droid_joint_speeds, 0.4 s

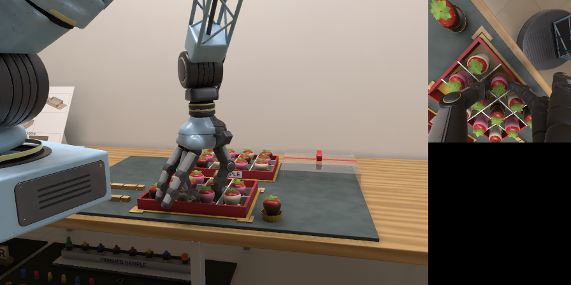R joints 63 45 63 138 -71 42 -99, 485 -80 61, 2 -2 -100, -90 43 -2, 35, tips 0 -31 176, 30 113 167, 0 27 179, -30 103 172. Torso joints 549. Camera -206 -567 353, 81 54 -21, 55 -83 -2

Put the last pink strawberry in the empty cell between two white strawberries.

[0.08, -0.04, 0.11, 0.00, 0.10, 0.05, -0.08, 0.65, 0.000, -0.026, -0.002, 0.000, 0.020, -0.016, 0.000, 0.026, -0.002, 0.000, 0.032, -0.020, -0.004]
